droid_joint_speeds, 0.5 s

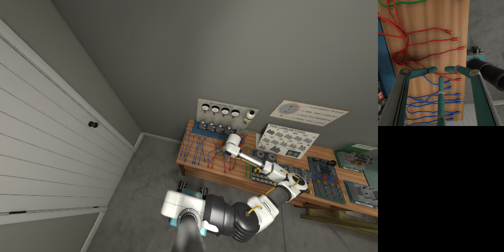R joints 62 54 -83 128 70 -89 -73, 427 -187 129, -4 0 -100, -83 55 4, 23, tips 0 -18 200, 16 9 200, -15 9 200. Torso joints 535. Base. Camera 40 7 1184, 49 13 -86, 25 -97 -1

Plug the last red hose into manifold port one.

[0.01, -0.21, -0.20, 0.03, 0.00, 0.03, -0.91, 0.87, 0.000, 0.000, 0.000, 0.000, 0.000, 0.000, 0.000, 0.000, 0.000, 0.002, 0.000, 0.000, 0.000]
